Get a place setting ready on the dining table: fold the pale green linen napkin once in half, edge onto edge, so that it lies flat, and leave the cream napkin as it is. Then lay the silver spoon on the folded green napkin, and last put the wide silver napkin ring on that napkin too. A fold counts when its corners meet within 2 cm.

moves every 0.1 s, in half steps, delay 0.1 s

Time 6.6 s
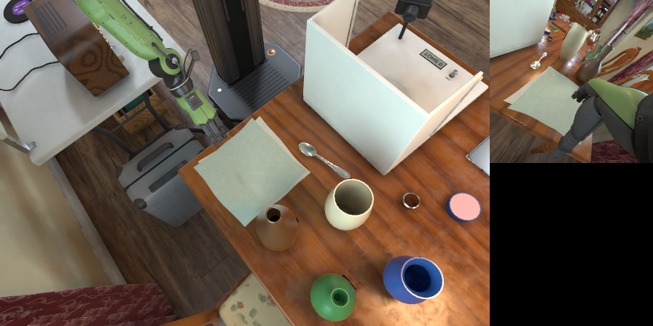C567 R440712368500600500561500421096t515488623i521606624m504606625r487607622e389604410

hold
Rm500498500
Ri498500500m500481499r500489501
Ri496500500m500456485r500458494
Ri495500500m502445462r502437467
Rm502460457r503450448
Ri498500500m502483470r502479458
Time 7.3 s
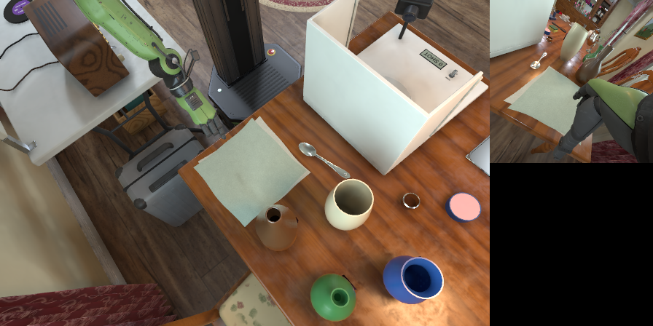C567 R440712368500600500561500421076t515488623i517605624m505552599r488549602e389604410

Rr501497480
Rm500499494r500499493
Rt500501500i500499500m500500495r500500495
R498496502497500496500t500509501i500491501
R499492504494502491500t500514501i500488501
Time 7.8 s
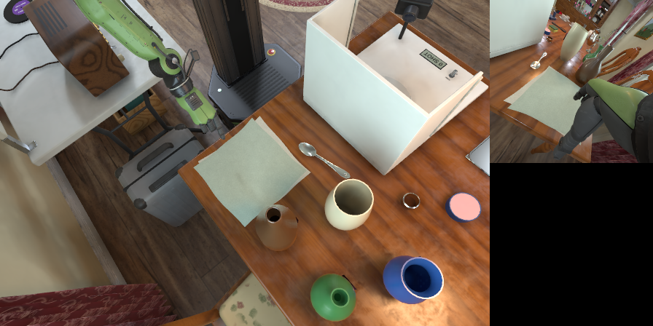C567 R440712368500600500562500421070t515489623i515604624m506543575r490540567e389604410

R498488509491504483500t500515501i500485501
R500486510487508476500t500507501i500497501
R506488509482512471500t500512501i500487501m500500499r500500498
R513494506478516472500t500505500i500496500m501500500r500500499
R519500502477516478500t500502499i500499499m501500500
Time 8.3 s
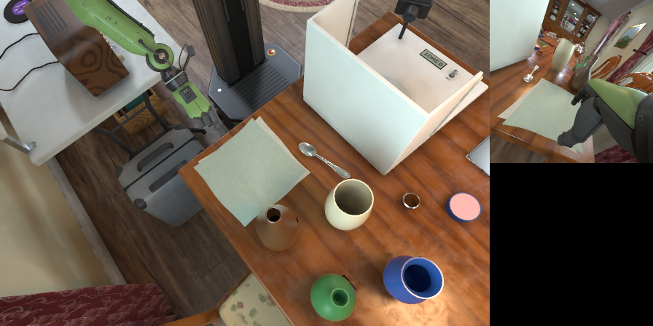C567 R441709369519597487553479418042t515508625i515585626m506544574r490540565e371618423

R525504501479514486500t500502499i500499499m500500501
R531508500480512492500t501516499i501483499m500500498r500500498
R534512498481510496500t500499500i499500500m499500500r500500501
R536516497482510501500i499505500
R540518494485510505500t499491500m500500501
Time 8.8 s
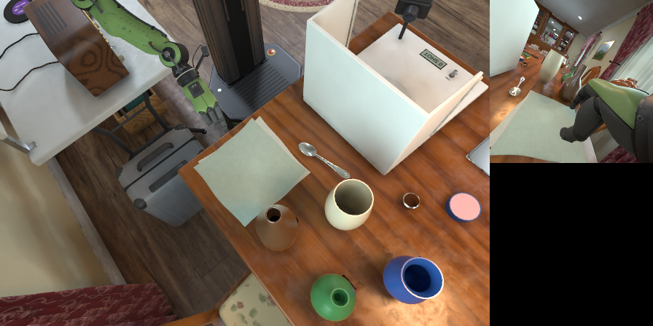C567 R449710368526591467541459419032t516514624i515580626m506544574r490540565e366653443

R544518494489508508500
R545518491492508514500
R547520489495506517500
R549520489498502519500
R551520488502500520500
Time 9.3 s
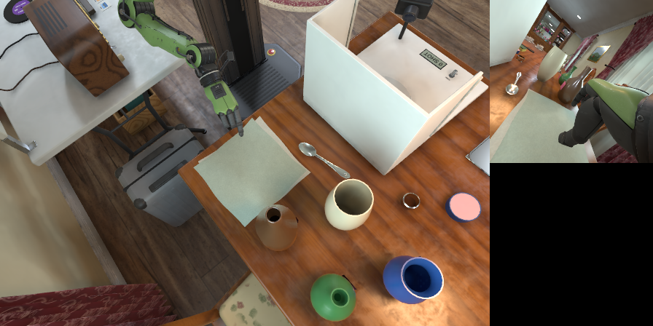C567 R460715366513590459540457419041t515508624i515585625m506544574r490540566e385681453

R551520488506500521500
R551520488509496525500
R550520486511492526500
R550520486514490528500
R551518488515488528500
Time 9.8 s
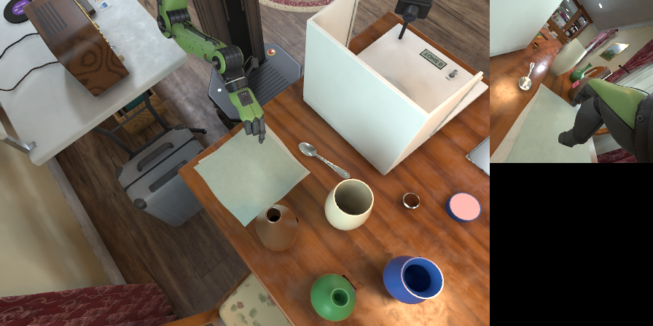C567 R473721362494594465551473418041t515508624i515585625m506544574r490540566e411694452

R549516491515484528500
R545516491517484525500
R537512493514486520500
R527508495511488514500
R516504497508494509500
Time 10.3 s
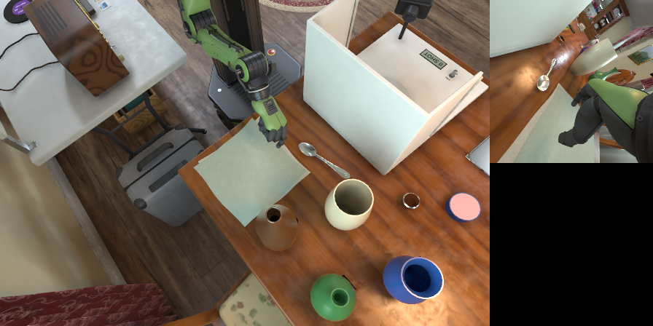C567 R484725360477594476565497424041t515508624i515585625m506544574r490540566e432694446

R506500499503498504500
hold
hold
R500504500
R498520500
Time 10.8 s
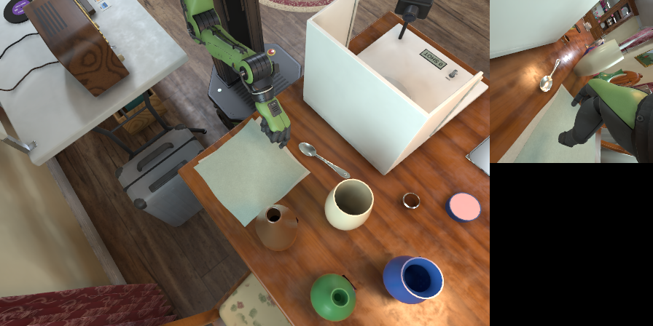C567 R485725360475594478566500425041t515508624i515585625m506544574r490540566e436693444

R496538501502502498500
R496548499501502496500
R494552499501502496500
R494544499
R496532501
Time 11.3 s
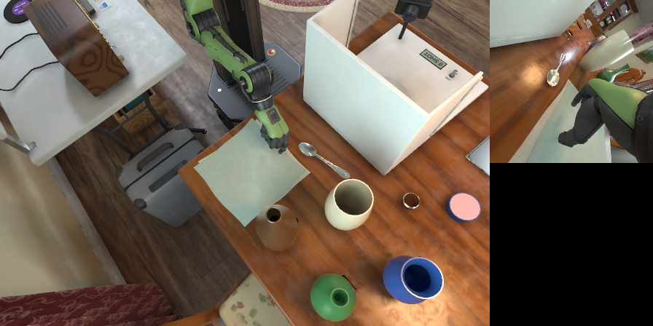C567 R484736360476595479565500424041t515508624i515585625m506544574r490540566e435694446

R500522500500500498500
R500520500
R500520500
R500518500
R500510500
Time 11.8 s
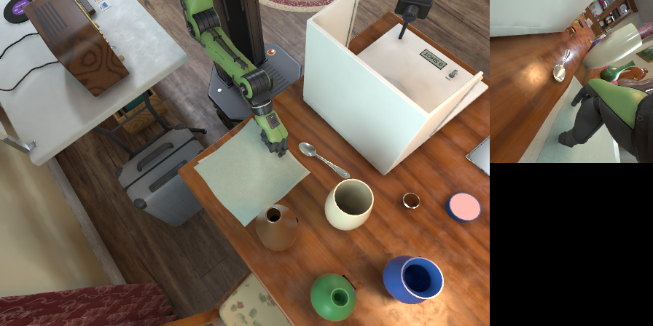C567 R484742360478595479565499424042t514508624i515585625m506544574r490540566e435695447

hold
hold
R498506498t501505500i500496500
R498502500t501506500i500495500
Ri500495500
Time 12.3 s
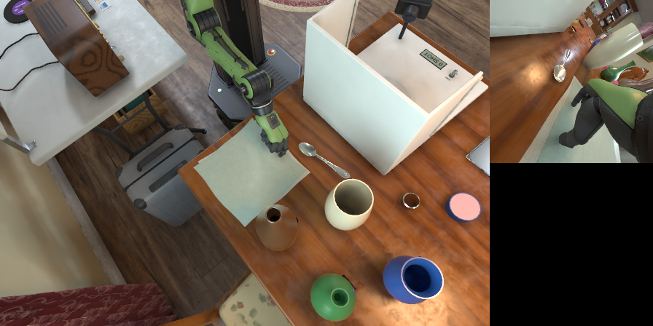C567 R484742360477595480565499424040t514508624i515583625m506544574r490540566e435695446

Rt501505500i500495500
Ri500495500
Rt501504500i500495500
Rt502505500i501495500
Ri501495500
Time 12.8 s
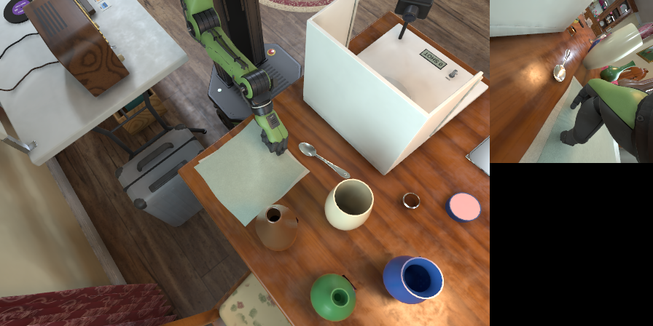C567 R483742360477595479565499424033t513512624i515576625m506544574r490540566e435695447

Rt502505500i500495500
Ri500495500
Rt501505501i500495500
Ri500494500
Rt501505500i500494500
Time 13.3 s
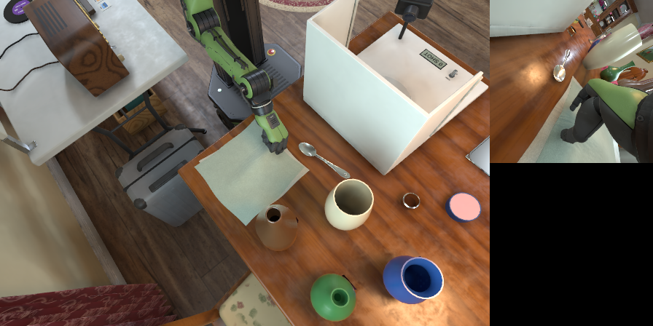C567 R484742360477595479565499424027t514515625i515571626m506544574r490540566e435695447

Rt501506500i500494500
Rt501507500i500493500
Ri501493500
Rt502507499i501492499
Rt502508499i501492499
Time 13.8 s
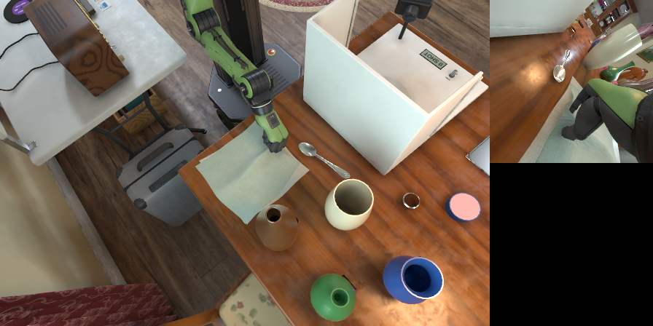C567 R484742360477595479565499424018t513520625i515563626m506544574r490540566e435695447

Ri501493499
Rt501506500i501494500
Rt501505500i501495500
Rt501506500i501494500
Rt501506500i501493499
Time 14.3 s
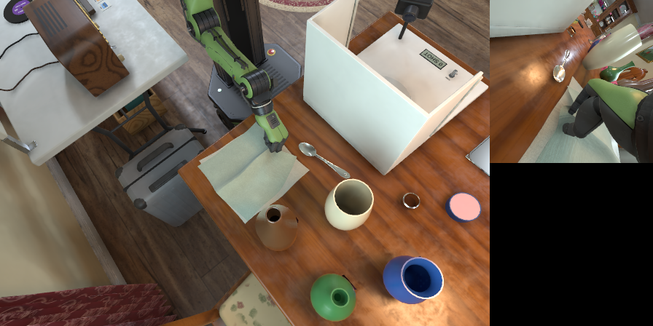C567 R484742360478595479565498424008t514526625i516556626m506544574r490540566e435695447

Rt501507500i501493498
Rt501508499i501493498
Rt501506499i500497499
Rt503522494i503484493m500500498r500500498
Rt505535485i506471483m500500497r500500497
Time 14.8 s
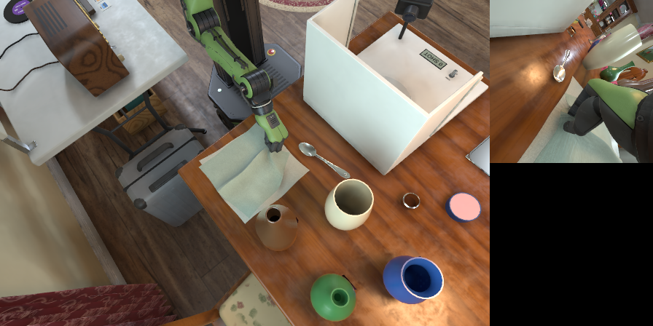C567 R484742360478595479565499424001t514529625i517547624m506544574r490540566e435695447

Rt507542479i508467476m500500497r500500497
Rm500500497r500500497
Rm500500497r500500497
Ri508466476m500500497r500500497
Rm500500497r500500497
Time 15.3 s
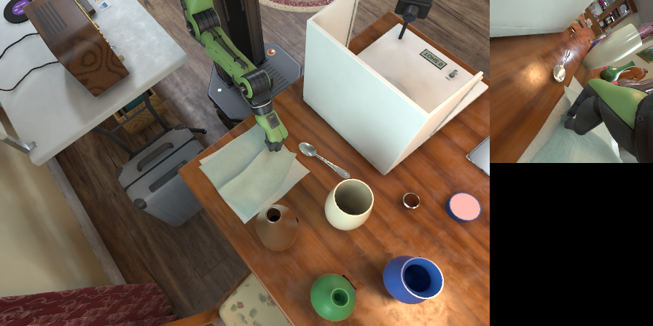C567 R484742360478595479565499424000t514534624i518545624m506544569r490540561e435695447

Rm500500497r500501497
Rt507541480m500500497r500501497
R500502498m500500497
Rr500501498
R498496498500502500500m500501498
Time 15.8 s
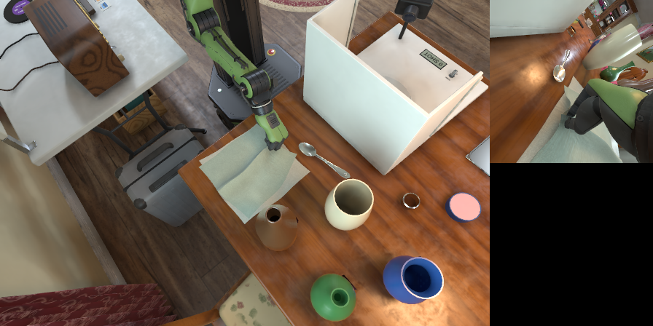C567 R484742360478595479565499424000t513535624i518546624m506544564r490541557e435695447

R495486497502504500500r500502499
R493474495502504500500
R495466495500504500500
R495466497500504500500
R495470497500506500500
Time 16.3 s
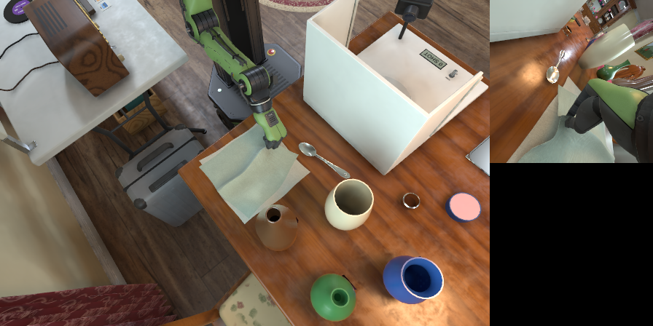C567 R482736359477595481563499422000t513536624i518546624m506545563r490543556e434694445

R495478497
hold
hold
hold
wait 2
R495478493500504500500
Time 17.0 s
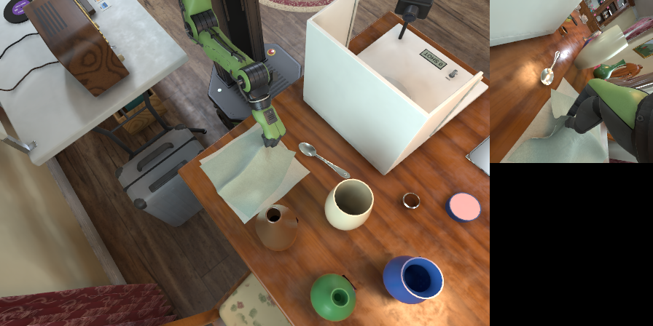C567 R482733359477595481561499421000t513536624i518546624m506545563r490543556e434694444

R490454488500508500500
R485436485500510500500
R482430483500512502500
R481424477500514502500
R481426475500516500500
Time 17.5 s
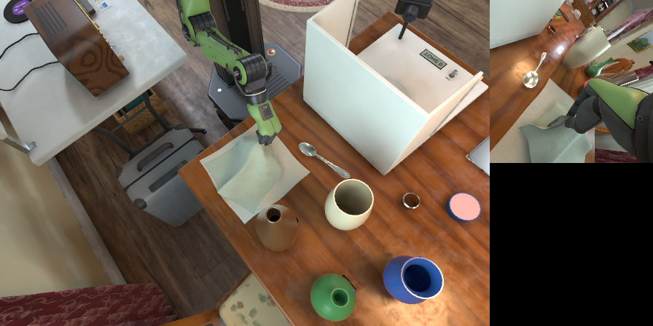C567 R478719355474595483554500416000t513536624i518546624m506545563r490543556e433691440

R479428474500518498500
R478428472502520498500
R478426470502522498500
R477428468501524496500
R479430463503526493500
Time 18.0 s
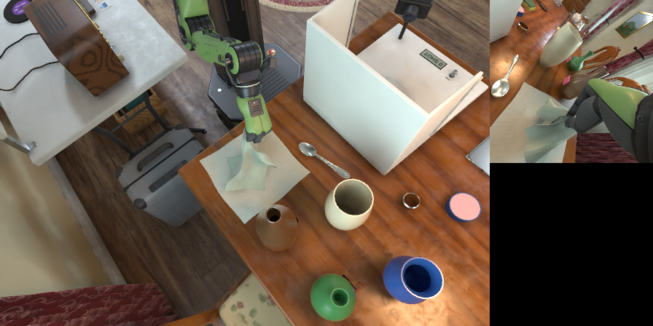C567 R473699348474596489539499408000t513536624i518546624m506545563r490543556e434684429

R478432459503526493500
R477436456502528489500
R474440452500530488500
R476446450499532486500
R478454449501532484500
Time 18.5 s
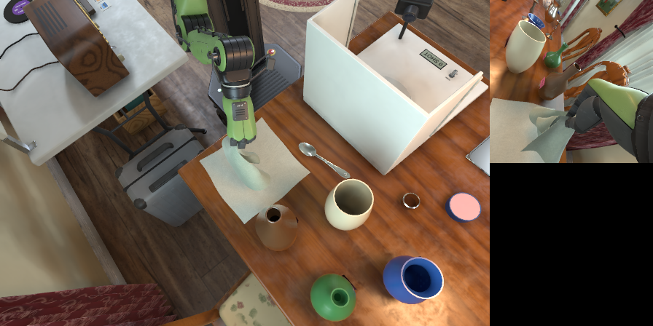C567 R468682337482598496513499401000t513536624i518545624m506545563r490543556e437672416

R480460447501530484500
R481466445499528484500
R481474445499526482500
R483482442499526482500
R487490441497522482500
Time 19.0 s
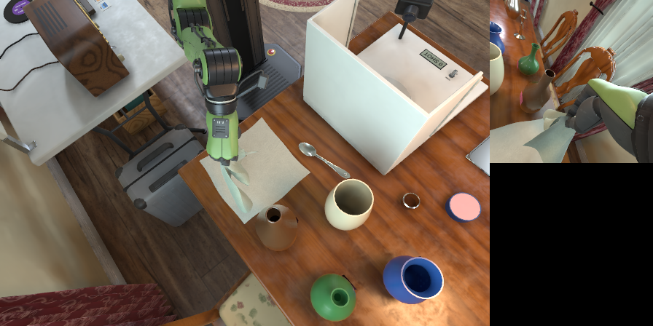C567 R464673322497600500487500401000t513536624i518545624m506545563r490543556e439658407

R489496441495518483500
R490500449495516485500
R490500459496512489500
R494498477497506493500
hold
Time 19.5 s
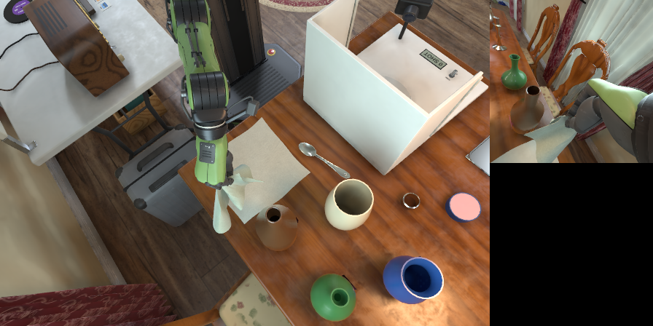C567 R462673308511599497473500404000t513536624i518545624m506545563r490543556e442646402

hold
R500500502
hold
hold
hold
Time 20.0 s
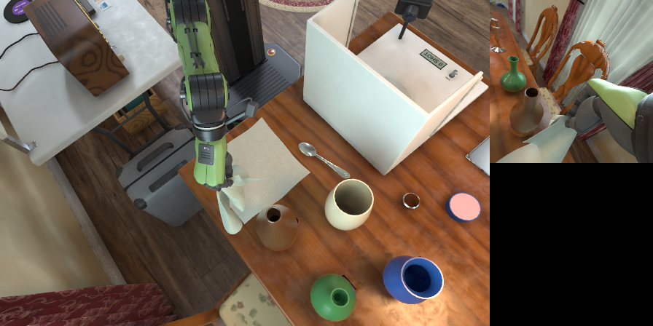C567 R462672308512599496472500404000t513536624i518545624m506545563r490543556e442645402

R498500502
hold
hold
hold
hold
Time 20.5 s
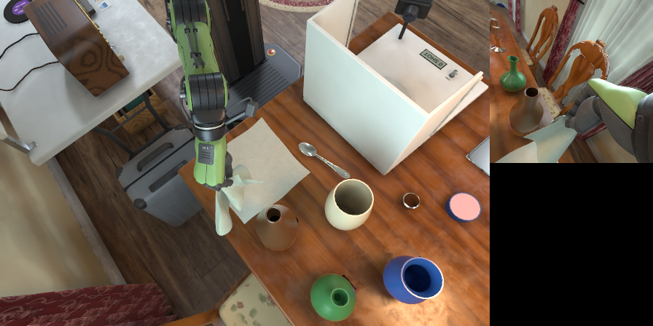C567 R461672308512599496472500404000t513536624i518545624m506545563r490543556e442645402

hold
hold
hold
hold
hold
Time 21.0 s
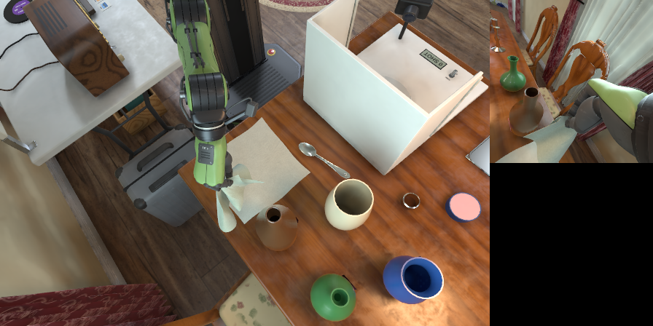C567 R461672308511599496472500404000t513536624i518545624m506545563r490543556e442645402

hold
hold
hold
hold
hold
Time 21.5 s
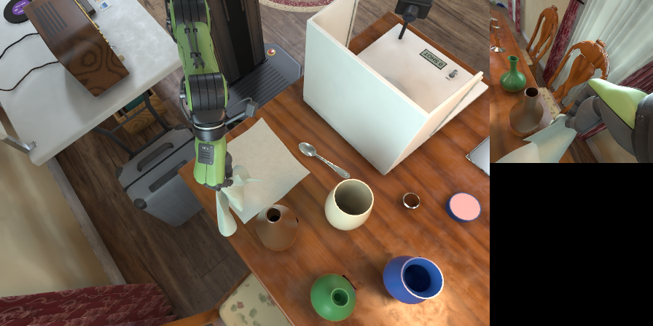C567 R461672308511599496472500404000t513536624i518545624m506545563r490543556e442645402

hold
hold
hold
hold
hold
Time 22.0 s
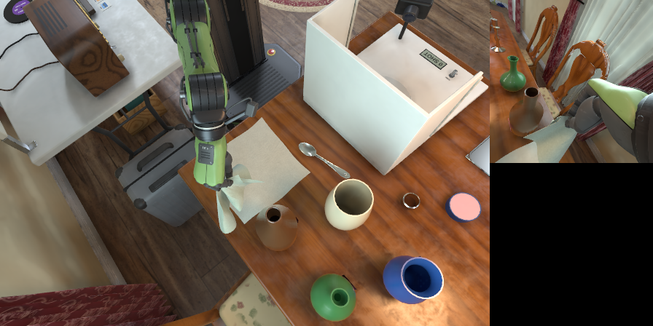C567 R461672308511599496472500404000t513536624i518545624m506545563r490543556e442645402

hold
hold
hold
hold
hold
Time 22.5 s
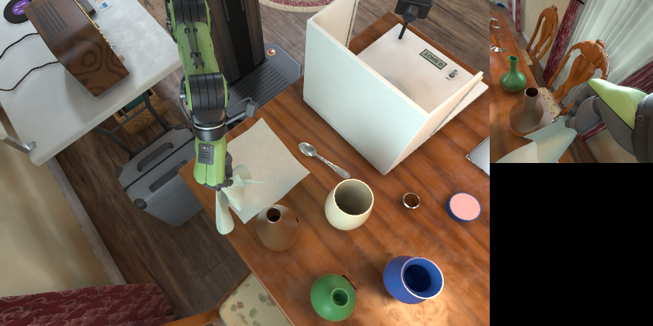C567 R461672308511599496472500404000t513536624i518545624m506545563r490543556e442645402

hold
hold
hold
hold
hold
R505500515500502502500
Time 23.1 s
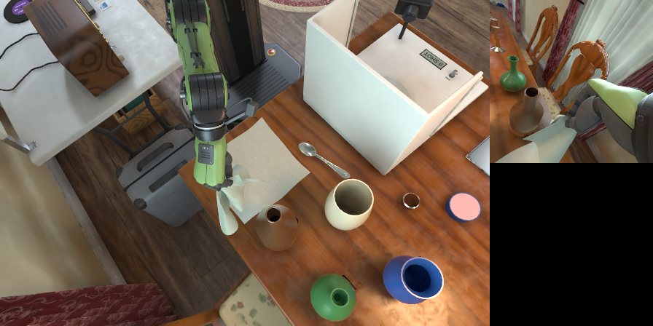C567 R461672308511599496472500404000t513536624i518545624m506545563r490543556e442645402

R510498531
R515498546503500504500
R519498555
R524500561500500502500
R530500561500500500500
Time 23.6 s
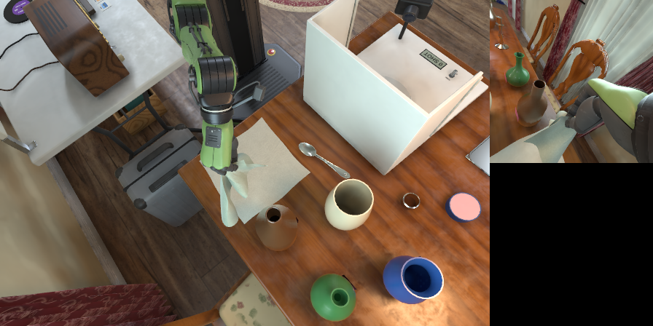C567 R465672319509600497472500404000t513536624i518545624m506545563r490543556e440653405

R538498560499500496500
R545498554498498492500
R550500547498498490500
R553500543498498488500
R553502535497498486500
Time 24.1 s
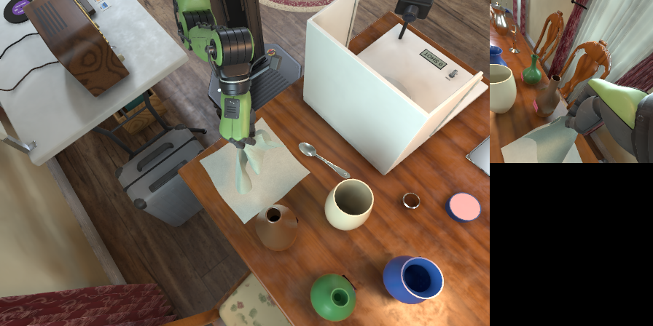C567 R476672333515599495473499404000t513536624i518545624m506545563r490543556e441664411

R556502528497498486500
R553502520497498486500
R552502515497498486500
R551502509497498486500
R550504505497500484500
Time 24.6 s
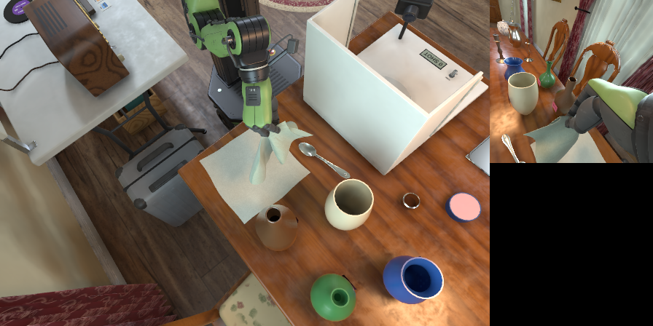C567 R490673339528596493475500403000t513536624i518545623m506545563r490543556e447669416

R551504502497500484500
R551504502497498484500
R549502503497498484500
R545502502497498486500i507467476
R537502501498500488500
